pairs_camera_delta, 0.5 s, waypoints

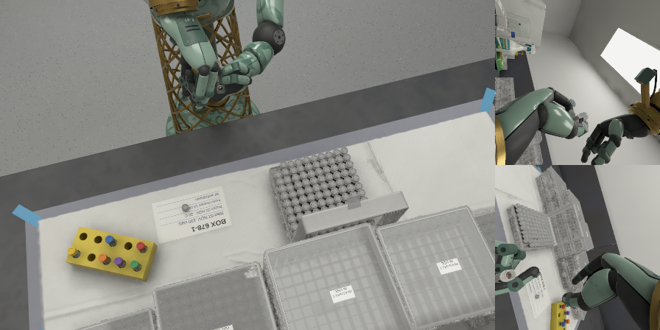R -79 -99 613, -22 68 70, 57 67 -47, 10, tips 13 23 105, 13 56 106, 5 36 62. L -43 -142 655, -26 9 -96, -96 4 27, 0, tips 15 -36 102, 15 -35 56, 5 -34 51. Camera 705, -2 -44 -90

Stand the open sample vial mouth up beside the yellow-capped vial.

R: position x=+37 y=-69 z=+24 rotation rx=-2.3 ry=-12.2 rz=+0.3 thumb thumb_x=+0 thumb_y=+0 thumb_z=+0 index index_x=+0 index_y=+0 index_z=+0 middle middle_x=+0 middle_y=+0 middle_z=-1 | L: position x=+1 y=+0 z=+0 rotation rx=+0.1 ry=+0.0 rz=+0.0 thumb thumb_x=+0 thumb_y=-21 thumb_z=-9 index index_x=-1 index_y=+5 index_z=-2 middle middle_x=+1 middle_y=+4 middle_z=-1
